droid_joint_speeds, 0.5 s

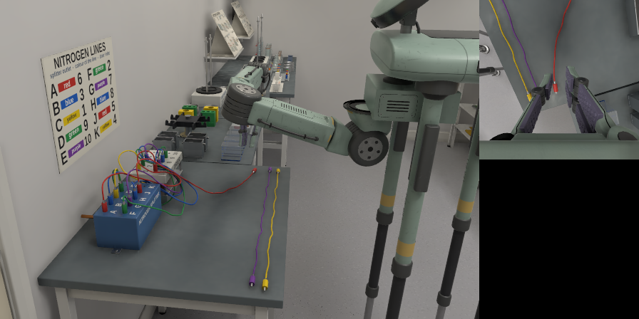R joints -13 106 84 108 -104 -105 11, 585 -264 899, 10 23 -97, 95 -30 2, 22. Torso joints 596. Base. Camera 417 1201 1443, 12 -91 -38, -99 -14 1

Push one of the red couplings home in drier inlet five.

[-0.07, -0.29, 0.05, 0.13, 0.16, 0.45, -0.30, 0.81, -0.002, 0.000, 0.000, 0.000]
